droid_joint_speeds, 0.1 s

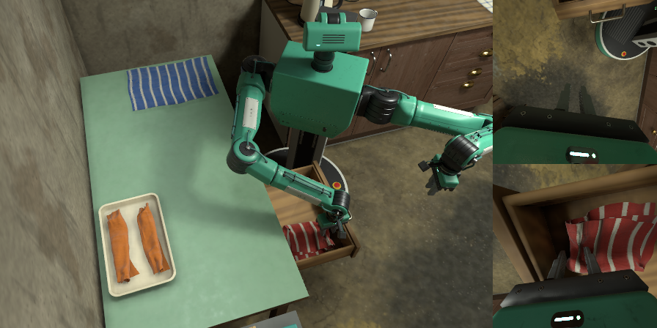R joints 88 -10 -107 82 89 -74 56, 465 197 722, 0 -1 -100, 61 -79 1, 36. L joints 100 93 -71 124 109 -113 -37, 358 471 1012, 0 -5 -100, -95 -30 1, 18. Torso joints 499. Base. Camera 1277 115 2139, -57 -18 -80, -33 94 2

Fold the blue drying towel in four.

[0.22, 0.03, 0.06, 0.09, 0.20, -0.05, 0.01, 0.68, -0.01, 0.01, -0.01, 0.01, -0.01, 0.01, -0.01, 0.83, 0.005, 0.000, 0.000, 0.00]
